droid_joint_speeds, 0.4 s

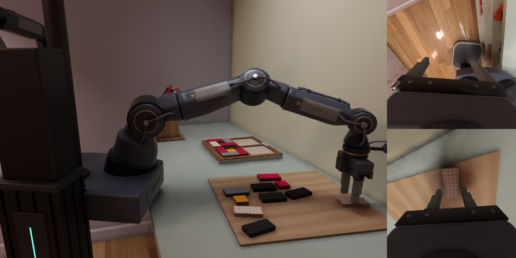R joints 73 57 -47 39 42 74 -18, 81 -814 42, 0 0 -100, -99 -11 0, 48. L joints 1 -4 3 106 -20 80 6, 340 285 314, 0 0 -100, 0 -100 0, 110. Torso joints 523. Base. Camera -722 -454 436, 96 13 -25, 14 -99 -1

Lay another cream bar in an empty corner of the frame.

[0.01, 0.05, 0.02, -0.01, 0.00, -0.03, 0.01, 0.70, 0.00, 0.00, 0.00, 0.00, 0.00, 0.00, 0.00, 0.00, 0.000, 0.000, 0.000, 0.000]
